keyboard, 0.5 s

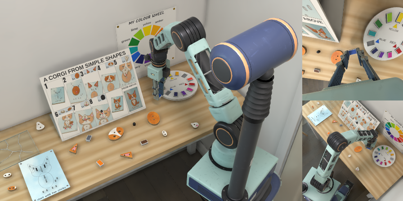R 9 1233 1307, -1 100 0, 57 0 82, 29. Base. Camera 1314, -2 70 71, 100 2 0

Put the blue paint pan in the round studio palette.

> d38 f21 w62 x5
